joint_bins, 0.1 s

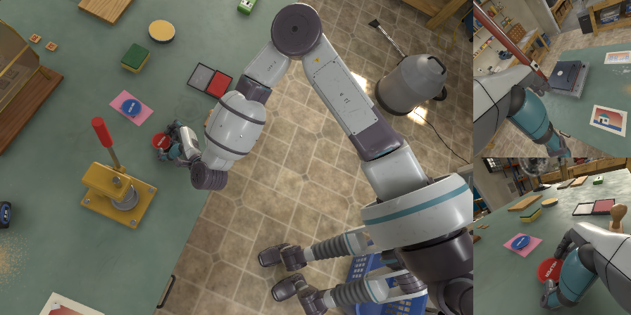R joints -19 106 5 121 -147 89 22, 524 -667 4, 58 -41 -70, -58 -82 0, 29, tips 24 23 136, 24 93 137, 8 54 89. L joints 129 1 -44 61 43 -110 40, 846 -76 587, 0 0 -100, -100 0 0, 119, tips 22 14 152, 30 -130 154, 6 -130 154. Torso joints 438. Camera 648 -289 984, -32 -23 -92, -90 37 23

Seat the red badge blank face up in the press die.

133 127 125 129 128 129 126 53 128 128 128 128 128 128 128 128 127 128 128 128 129 128 128 128 255 128 128 128 128 128 128 128 128 128 128
